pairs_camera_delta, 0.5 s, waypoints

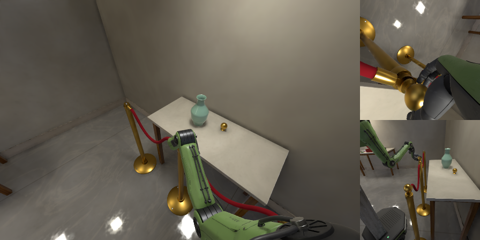R 5 114 771, 31 -12 94, -81 49 33, 59, tips 15 10 124, 23 83 125, 6 84 125, -10 40 66. Base. Camera 1547, 0 -74 -67

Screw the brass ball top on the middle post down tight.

position x=+2 y=+0 z=-1 rotation rx=-16.9 ry=-11.8 rz=-43.4 thumb thumb_x=+0 thumb_y=+0 thumb_z=+0 index index_x=+0 index_y=+0 index_z=+0 middle middle_x=+0 middle_y=+0 middle_z=+0 ring ring_x=+0 ring_y=+0 ring_z=+0 | base forward=+0 left=+0 turn_left=+0.0
